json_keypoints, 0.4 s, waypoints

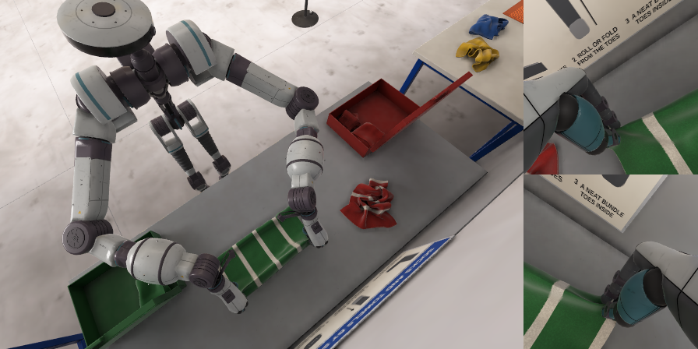R 862 -196 913, -1 0 -100, 100 0 -1, 0, tips 21 44 154, 30 62 155, 7 63 154. L 862 172 915, -1 0 -100, -100 -1 1, 0, tips 21 -41 154, 30 -61 154, 7 -62 155. Base. Camera 942 -53 1988, -38 20 -90, 58 81 -7
{"right": {"points": [862.9, -195.9, 1033.2, 851.7, -195.6, 913.3, 871.7, -195.6, 913.1], "thumb": [20.5, 43.8, 153.8], "index": [30.4, 62.3, 154.8], "middle": [6.9, 62.8, 153.9]}, "left": {"points": [863.1, 171.5, 1034.6, 852.2, 171.8, 914.6, 872.2, 172.1, 914.5], "thumb": [20.6, -40.8, 153.9], "index": [29.6, -61.0, 154.4], "middle": [7.0, -61.5, 154.6]}, "base": [0.0, 0.0, 0.000]}

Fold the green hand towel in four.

{"right": {"points": [905.2, -196.3, 1022.3, 894.9, -196.0, 902.4, 914.9, -196.1, 902.3], "thumb": [25.3, 78.5, 139.7], "index": [28.2, 39.5, 145.0], "middle": [7.0, 53.5, 149.0]}, "left": {"points": [905.6, 172.1, 1024.1, 895.6, 172.5, 904.1, 915.6, 172.8, 904.1], "thumb": [24.8, -75.6, 140.3], "index": [28.4, -39.5, 144.6], "middle": [6.9, -50.7, 148.8]}, "base": [0.1, 0.1, 0.000]}
